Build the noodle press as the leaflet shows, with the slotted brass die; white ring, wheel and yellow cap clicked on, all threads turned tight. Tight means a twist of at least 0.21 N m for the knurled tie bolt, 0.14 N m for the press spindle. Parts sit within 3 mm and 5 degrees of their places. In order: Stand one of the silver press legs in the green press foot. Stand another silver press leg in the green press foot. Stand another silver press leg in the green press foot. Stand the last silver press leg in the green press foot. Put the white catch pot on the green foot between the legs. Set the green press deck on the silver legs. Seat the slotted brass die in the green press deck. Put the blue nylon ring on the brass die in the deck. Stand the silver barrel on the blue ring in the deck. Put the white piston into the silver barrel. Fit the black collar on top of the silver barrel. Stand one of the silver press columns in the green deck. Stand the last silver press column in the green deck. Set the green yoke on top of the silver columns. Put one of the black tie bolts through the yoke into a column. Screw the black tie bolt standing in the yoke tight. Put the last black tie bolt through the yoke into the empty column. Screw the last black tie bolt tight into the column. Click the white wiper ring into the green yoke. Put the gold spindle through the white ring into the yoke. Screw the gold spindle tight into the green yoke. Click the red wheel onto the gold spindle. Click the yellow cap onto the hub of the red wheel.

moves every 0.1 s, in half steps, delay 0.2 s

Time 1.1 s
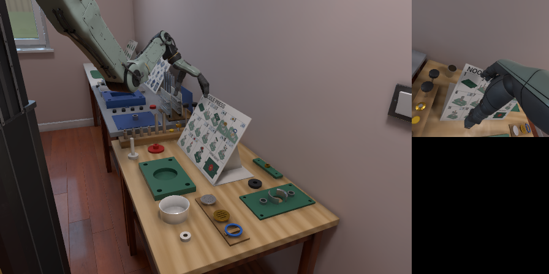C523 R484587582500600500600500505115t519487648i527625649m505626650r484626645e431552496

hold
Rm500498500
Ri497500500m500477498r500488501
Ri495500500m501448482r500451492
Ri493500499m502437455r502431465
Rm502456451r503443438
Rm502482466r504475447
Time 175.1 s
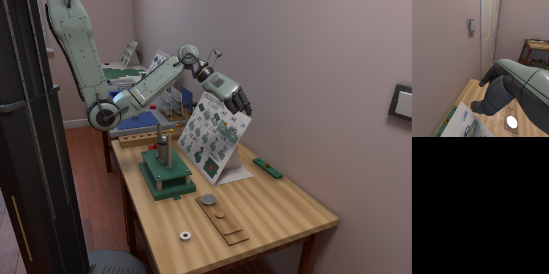C523 R537578496554581524546496411030t520522648i519590650m508552589r487548580e420577476

B536500495
B530500497
B524500497
B518500498
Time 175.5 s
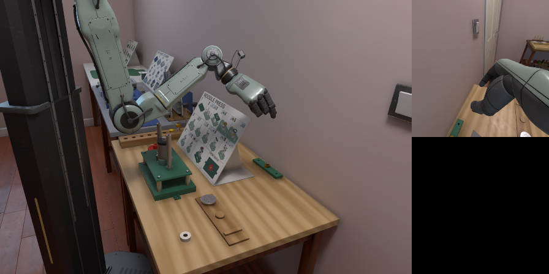C523 R558578491554581523545496411030t520522648i519590650m508552589r487548580e442577472

B511500499
hold
R496498501
hold
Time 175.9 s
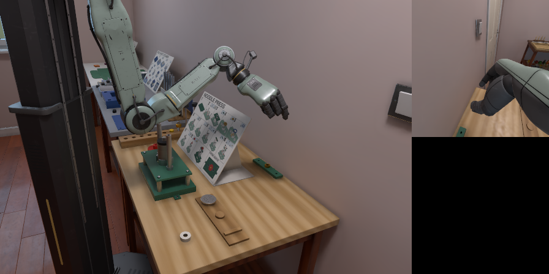C523 R564578489554581523544496411030t520522648i519590650m508552589r487548580e447577471

hold
hold
hold
R500488502498494500500
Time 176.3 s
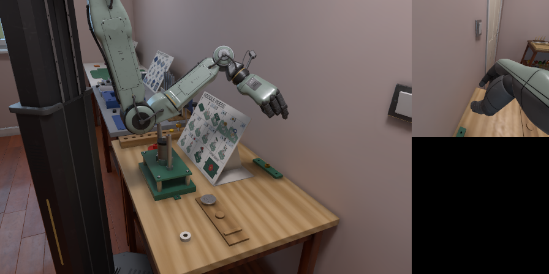C523 R564577489555581523544496411030t520522648i519590650m508552589r487548580e447577471

R497474506498486502500
R495470521496478503500
R493478537495472505500
R495496551495468505500
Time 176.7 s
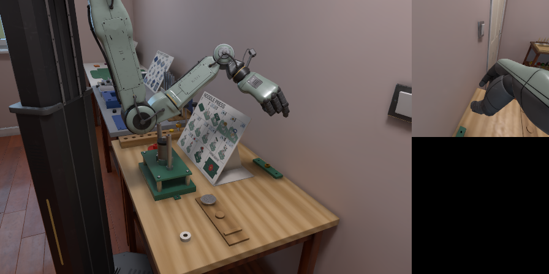C523 R563574491552581526551495414030t520522648i519590650m508552589r487548580e448577471

R497514555495466505500
R508530547494464503500
R521542538494464503500
R533550524494466503500
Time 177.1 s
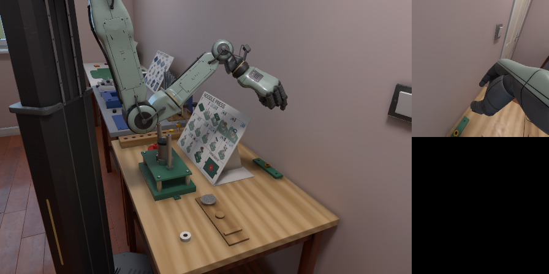C523 R562575502541585533571493429030t520522648i519590650m508552589r487548580e448577472

R538554513494466501500
R537556507494464501500
R535558503494464501500
R528560500494466499500
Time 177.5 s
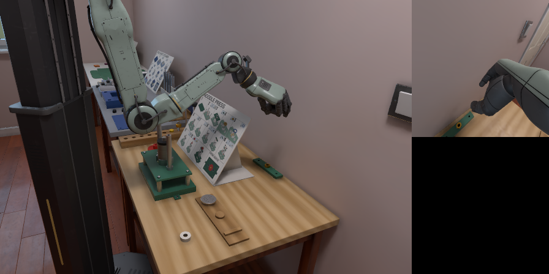C523 R569586507530587538587492451030t520522648i519590650m508552589r487548580e450577471

R522564499494466499500
R516566500494466499500
R514566500494468499500
R512566498494468499500
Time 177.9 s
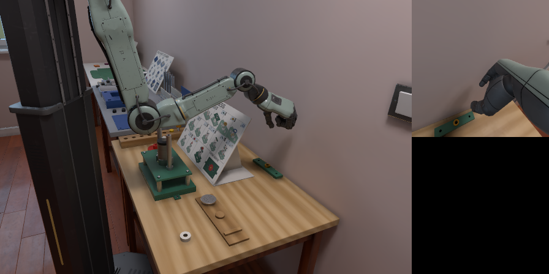C523 R574600508518590540597490477030t520522648i519590650m508552589r487548580e453576469

R510566499494466497500
R508566499494466497500
R508566499494466497500
R506566499494466497500
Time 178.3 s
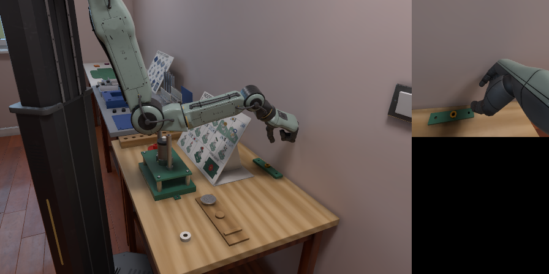C523 R576614508509592539599489504030t520522648i519590650m508552589r487548580e457575468

R504568499494466497500
R504566499495468495500
R502564500495470495500
R502562500496478499500i500501500
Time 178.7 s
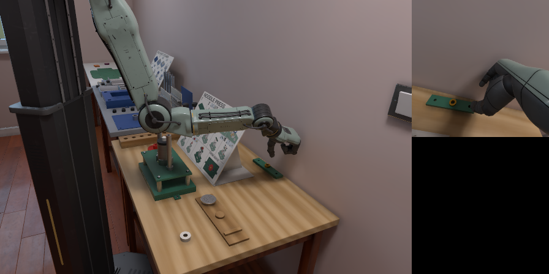C523 R577629508501593536594487530029t520522648i519589650m508552589r487548580e465573467

R502556502498490500500
R502538502
R502516500i500502500
R502504500498500500500
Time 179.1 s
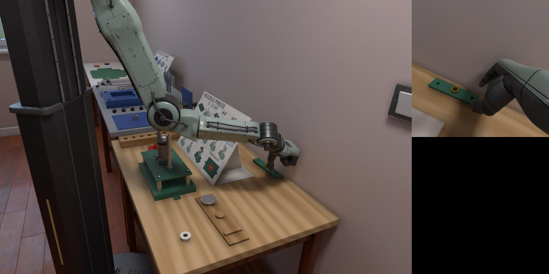C523 R577642508499594534589486543029t520522648i520588650m508552589r487548580e470571467

hold
R502502502i499502500
Ri499503500
hold
hold
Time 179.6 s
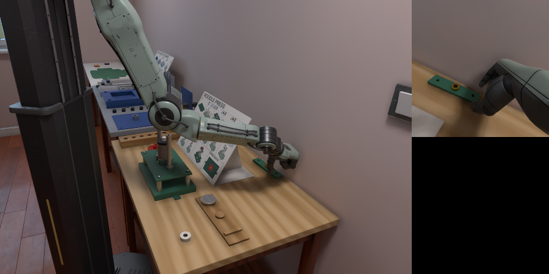C523 R577643508500594534589485543029t520522648i520589650m508552590r487548580e470571467

R507518505501500504500
R509534507501498506500
R509540507499498504500
R509536505i499505500
R509524505
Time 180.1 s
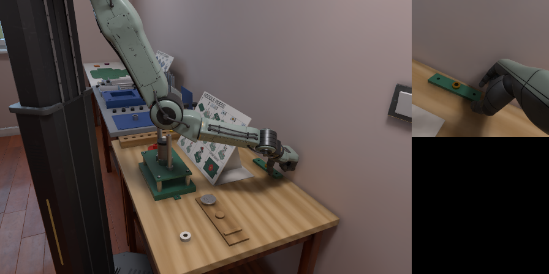C523 R577647509498594535589485544028t520522648i520587650m508552590r487548580e473570467

R508510503i499507500
hold
Ri499507500
Rt499501500i499501500
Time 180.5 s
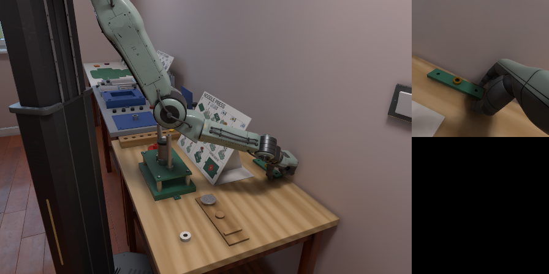C523 R577650509499594534589485544028t520523648i520588650m508552590r487548580e474570467

R504504501t499504500i500495500
R500502500
R498504498497502506500t500504501i500499500
R496502499495500507500t500504500
R496502499497500504500t499504500
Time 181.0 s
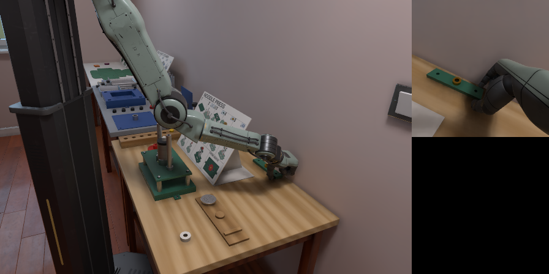C523 R577651508498594533589487543023t520526649i520585650m508552590r487548580e474570467

R497502496t499504500
R498500482t500504500
R499498466t500504500
R507498449t500504500
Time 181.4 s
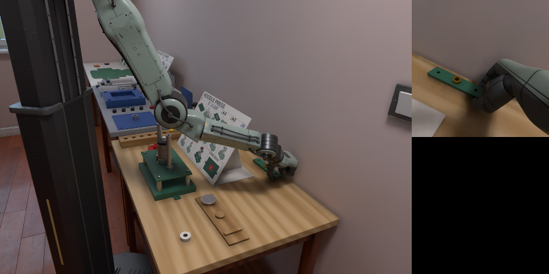C523 R577651507496595532589490543018t520532649i520586650m508552590r487548580e474570467

R514498438
R518500435t499504500
R522500437
R520500437t500503500
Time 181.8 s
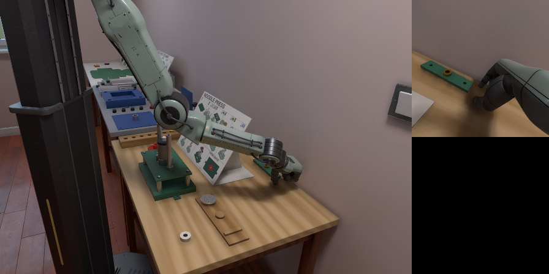C523 R579650494496595532589489543014t520536649i520586650m508552590r487548580e477569463

R520498437t500504500
R520500437
R520500439t500504500
R515502450t500504500
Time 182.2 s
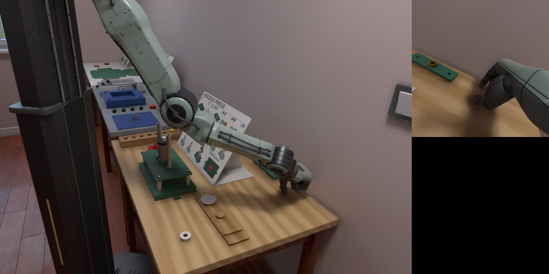C523 R583650480496595532589489543010t520540649i520586650m508552590r487548580e484564457

R511502462
R506500481t500504500
R503500494500500500500
R500502500t500504500
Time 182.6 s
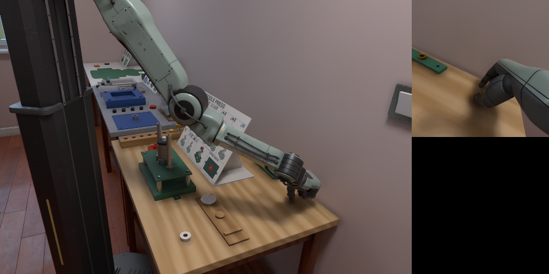C523 R586651471496595532589489543005t520545649i520586650m508552590r487548580e489561452

Rt500504500
Rt500504500
Rt500502499i500495499m500500499r500500499
Rt499500500i500497500m500501500r500501500
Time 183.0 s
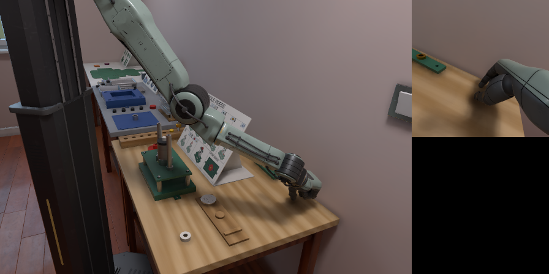C523 R586651471496595532589489543001t520549649i520586650m508552590r487548580e490560452

Rt499500500i500495500m500501500r500501500
Ri500496500m500500501r500500501
Rt500501500i500494500
Ri500495500
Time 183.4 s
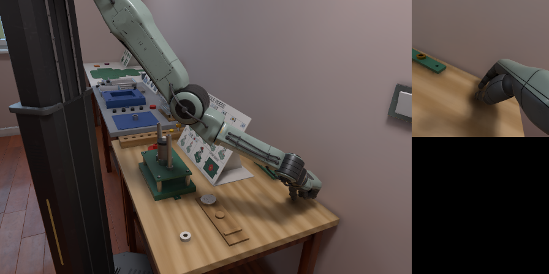C523 R586651471496595532589489543000t519550649i520580650m508553589r487549580e490560452

Ri500495500
Ri501494500
Ri501495500
Ri501495500
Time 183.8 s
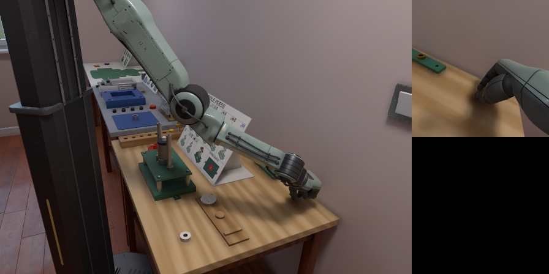C523 R586651471496595532589489543000t519550649i521574650m508552590r487549580e490560452

R499498508500500502500t500491500i500499500
R497498525503502504500t500487500i499504500
R495498537506504503500t500485500i499508500
R491498542506504503500t500487500i498510500
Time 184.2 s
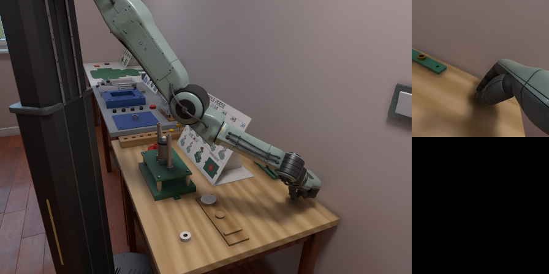C523 R586650474495594533590490543000t519543649i521571650m508552590r487549580e489561453

R492496543506504503500t500488500i498511500
R492496543506506503500t500489500i499511500
R491498542506504503500t500492500i499509500
R490500544504502503500
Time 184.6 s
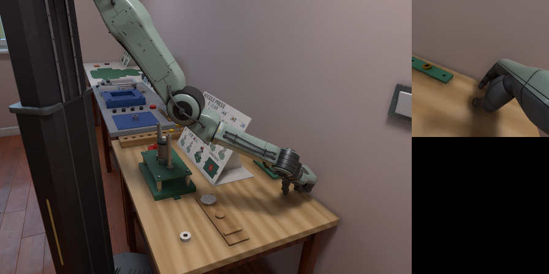C523 R584650483493592538592491539022t519527649i520585650m508552590r487549580e486563457

R490502544504502503500
R485504542
R485502540
R483502541
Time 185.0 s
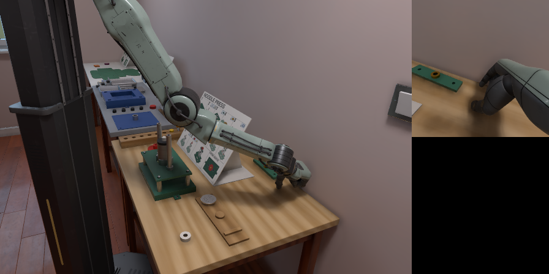C523 R581650493492591540592492537029t519523649i519590650m508552590r487549580e483565461

R486504534
R492502519
R497500508
hold
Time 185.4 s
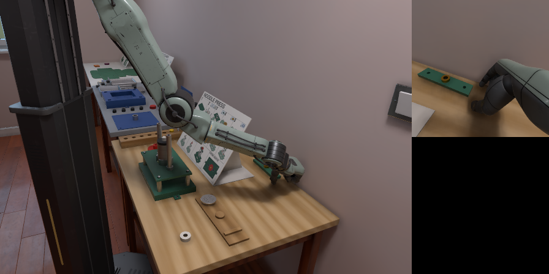C523 R579651500492591540592491537029t519523649i519590650m508552590r487549580e479567464

hold
hold
R492500515500502500500
R486500532
R483502539
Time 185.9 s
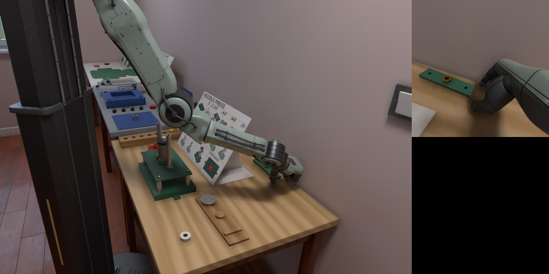C523 R579651501492591541592491537029t519523649i519590650m508552590r487549580e478568464

R484502534
R490502519
hold
Rt500499500
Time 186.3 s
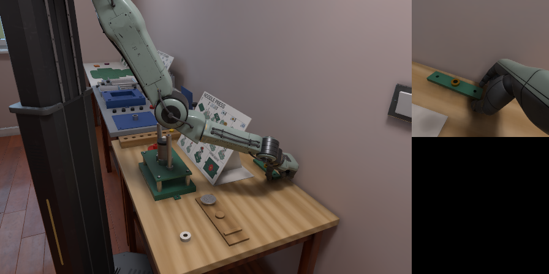C523 R575651508492591540593492537029t519523649i519590650m508552590r487549580e474570467

hold
R500500502t500503500i500497500
Rt500505500i500494500
Ri500493500
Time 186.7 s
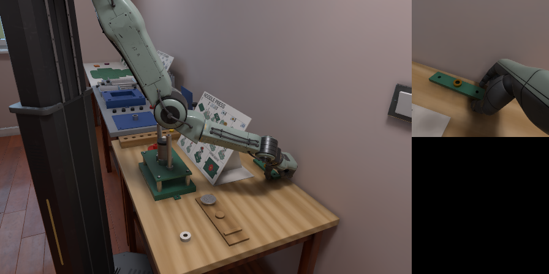C523 R575651509492591541593492537028t519523649i519589650m508552590r487549580e474570467

Rt500504500i501493500
R500498498t500504500i501493500
Ri500498499
Rt500501500i500496499r500500499
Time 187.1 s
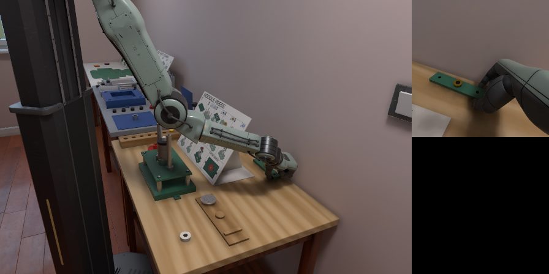C523 R575651509492591541593491537020t520529649i520582651m508552590r487549580e474570467

Rt500505499i501492498m500500498r500500498
Rt501510498i502488498m500499496r500500496
Rt501512497i502488497
Rt501513497i502488497m500500496r500500496
Rm500500496r500500497
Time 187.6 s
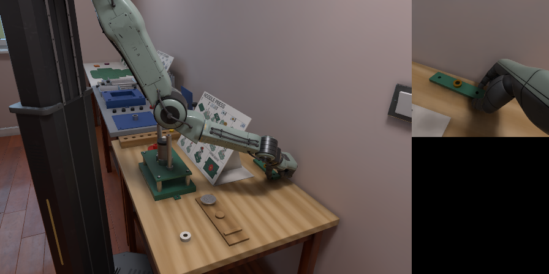C523 R575651509492591541593491537017t520529649i521579650m508552587r487549577e474570467

Rm500500496r500500497
Rm500500496r500501497
hold
Rt500512497m500500496r500501497
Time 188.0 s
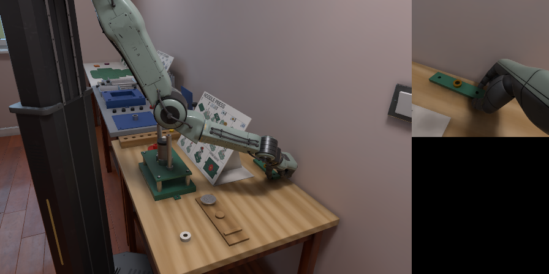C523 R575651509492591541593491537017t520529649i521579650m508552582r487549573e474570467

hold
R500500498m500501497r500501497
R504498485
R510496466
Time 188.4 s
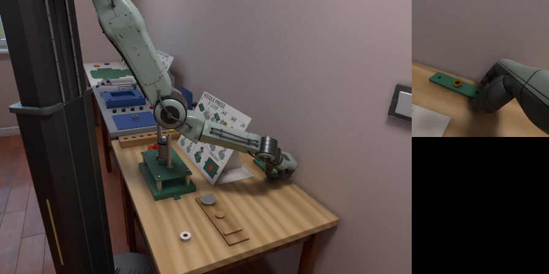C523 R575651509492591541593491537017t520529648i521579650m508552577r487550569e474570467

R515498450t501512498m500501499r500501499
R520498439
R520498437
R520498437
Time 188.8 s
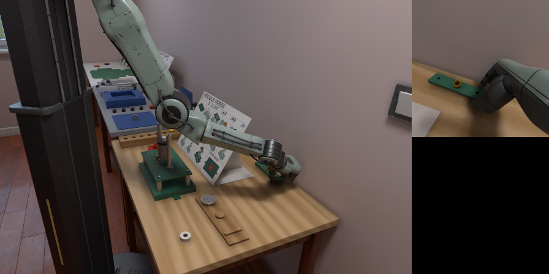C523 R578650498492591541593491537018t520529649i521579650m508554576r487551568e478568463

R518500437500500500500
R520500435
R520498435
R518498439
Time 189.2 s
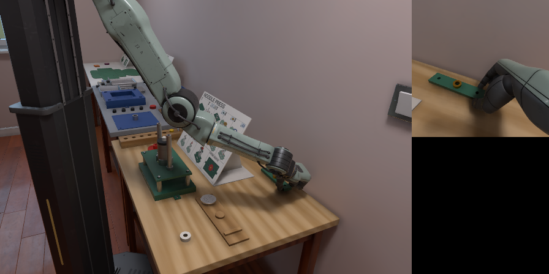C523 R582651484493591541593491537018t520529649i521579650m508554576r487552567e485564457

R515500450
R511500462
R506500481
R501500494
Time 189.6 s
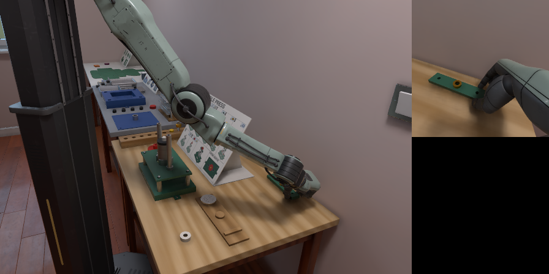C523 R585650473493591541593491537018t520529649i521579650m508554576r487552567e492559451

hold
hold
hold
R500500500t501509498i501491498
Rt500503499i500497499
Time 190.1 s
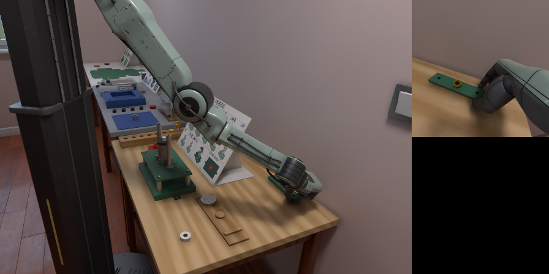C523 R586651472492591541593491537018t520529649i521579650m508554576r487552567e492558451

Rt500499500i500501500
hold
Rt500499500i500501500
hold
Rt500497500i500503500
Rt500494500i499507500m500499504r500499503
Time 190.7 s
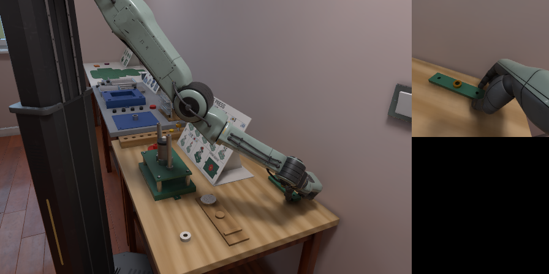C523 R586650472493591541593491537022t519527649i520581650m508554576r487552567e492558451

Ri499507500m500500507r500499506
Rt500498500m500500507r500499506
Ri500502500m500500507r500499507
Rm500499506r500499506
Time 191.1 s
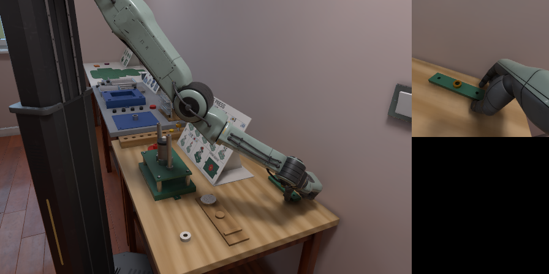C523 R586650472493591541593491537030t519522649i519589650m508553582r487550573e492558451

R500500502m500499505r500499505
R497500508494500499500m500500502
R494500517488502498500m500500501r500499501
R490498528481502496500
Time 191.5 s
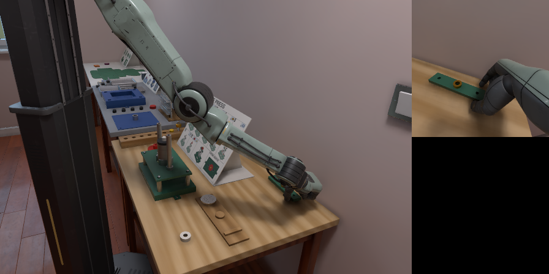C523 R586651473493592539593492537029t519522649i520590650m508552589r487549579e491559452

R489496536477502495500
R485500538475502495500
R485502538475502495500
R487502538475502495500
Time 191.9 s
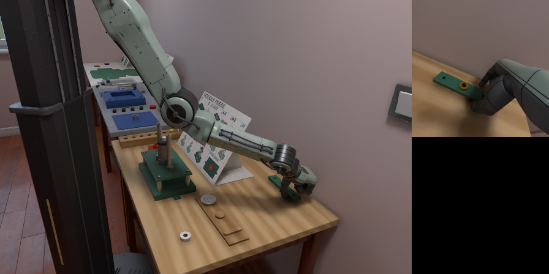C523 R583650479496597524593495536029t519522649i520590650m508552589r487548580e479567459

R489502538475502495500
R488504532477500497500
R489502526481500496500
R494502515490500497500
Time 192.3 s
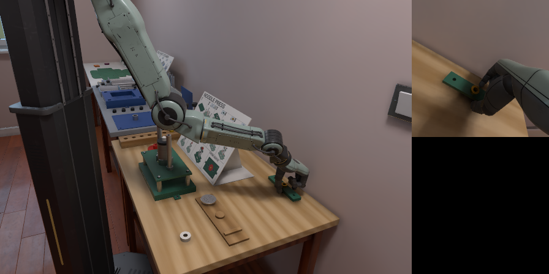C523 R581651486499600505593499536029t519522649i520590650m508552589r487548580e472571466

R499500506496500499500
R498500502
hold
hold
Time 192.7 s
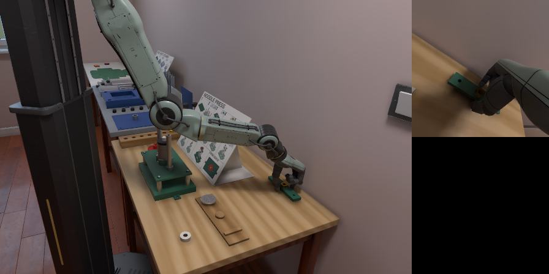C523 R580651488500600500594500535029t519522649i520590650m508552589r487548580e470571467

hold
R498500500
R498500502
R498500502
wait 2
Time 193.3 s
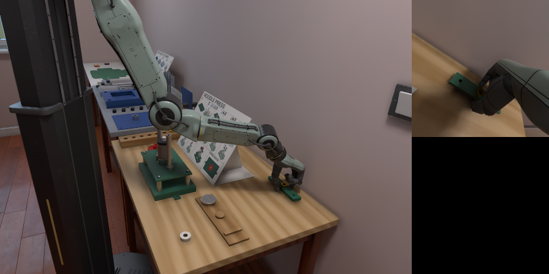C523 R580651489500600500594500535029t519522649i520590650m508552589r487548580e470571467

Rt500504500i500496500
Rt500505500i500494500
Rt500505500i500494500
Rt500504500i500494500
Rt500504500i501494500
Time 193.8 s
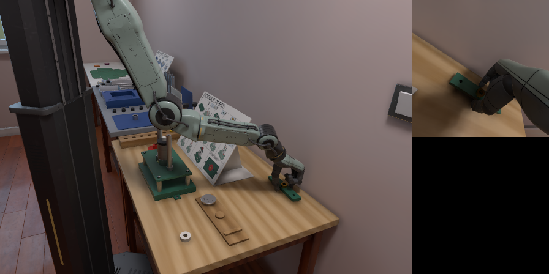C523 R580651489500600500593500535023t519526649i520585650m508552589r487548580e470571467

Rt500499500i501494500
Rt500501500i500498500
Rt501507499i501493498m500500499r500500499
Rt501515497i502487496m500500496r500500496
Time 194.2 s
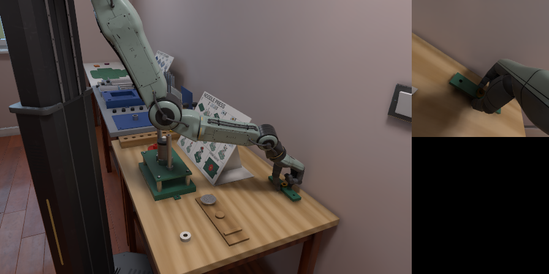C523 R580651489500600500594500535020t519527649i520580651m508552589r487548580e470571467

Rt502520495i503482495
R500488500500498500500i502483495m500500496r500500496
R500468500500496500500i502482495m500500496r500500497
R500440500500492498500m500500496r500500497
R498414502501486496500m500500496r500501497
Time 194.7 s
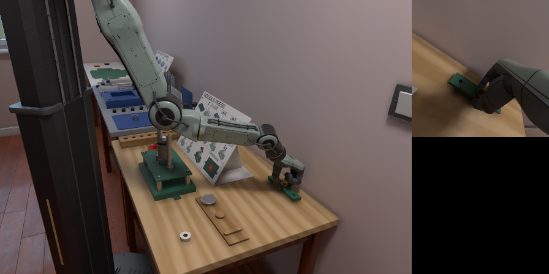C523 R579650489500600500593500536017t520530648i520579650m508552584r487548575e469572467

R497398504503482496500
R495394505504480497500t501518496m500500496r500501497
R493392507504480497500
R492390513503478496500m500501497r500501497
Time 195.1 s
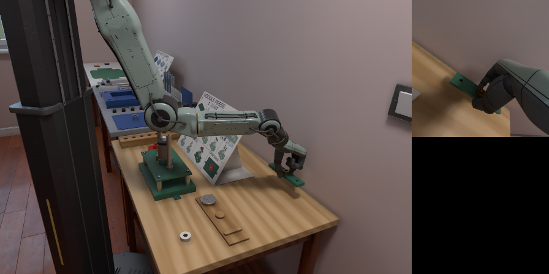C523 R579631489503600502589496546017t520530648i520579650m509553579r487549571e466573466

R487392520503478496500
R483394524504480497500
R476398531504480497500r500502499
R469404542504478497500
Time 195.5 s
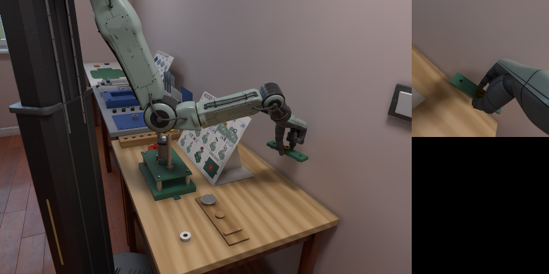C523 R576607493507600504580492560017t519530649i520579650m509553576r487550568e468572466

R461414554504478499500
R452426565504478499500
R447438574506478497500
R444446576506478497500
